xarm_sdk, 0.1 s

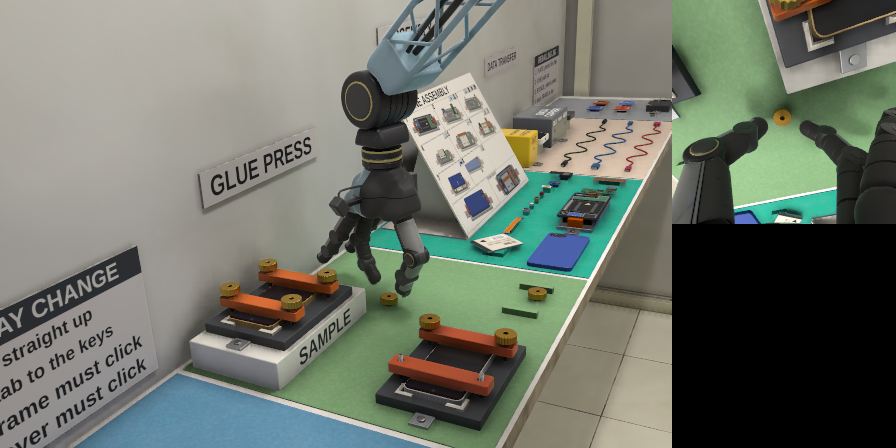R 769 32 890, 0 0 -100, 100 0 0, 41, tips 0 -33 176, 30 121 160, 0 31 178, -30 121 160. Base. Camera 33 704 1334, 74 -58 -34, -63 -77 -7
arm.set_servo_cartesian([769.2, 32.1, 889.8, -179.9, -0.1, 89.9])
arm.set_gripper_position(227)
arm.move_thumb(0.0, -33.2, 176.0)
arm.move_index(30.3, 121.0, 160.3)
arm.move_middle(0.0, 30.8, 178.3)
arm.move_ring(-30.3, 121.1, 160.2)
base.move(0.0, 0.0, 0.0)

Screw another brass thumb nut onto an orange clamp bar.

arm.set_servo_cartesian([768.3, 32.1, 870.6, -179.8, -0.1, 89.9])
arm.set_gripper_position(225)
arm.move_thumb(0.0, -33.6, 176.4)
arm.move_index(30.3, 125.3, 156.1)
arm.move_middle(0.0, 30.7, 178.0)
arm.move_ring(-30.3, 125.3, 156.0)
base.move(-0.1, 0.0, 0.0)
